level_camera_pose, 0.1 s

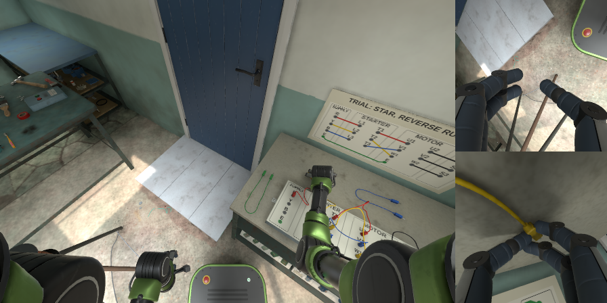R 457 861 495, -3 81 59, -92 -25 30, 0, tips 0 -8 142, 12 12 147, -12 -4 140. L -221 854 88, -7 90 43, 16 44 -89, 21, tips 0 20 145, 12 -19 147, -12 -19 147. Base. Head 0 53. Camera 1661, 0 80 61, 100 0 0
R614715374497581559408475530000t500500500i500500500m500500500 L445714272493590543516544411021t500500500i500500500m500500500 B500500500 E500500

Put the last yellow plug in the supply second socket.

R614716374497581558408475530000t500524486i500468483m500489493 Lm500499500
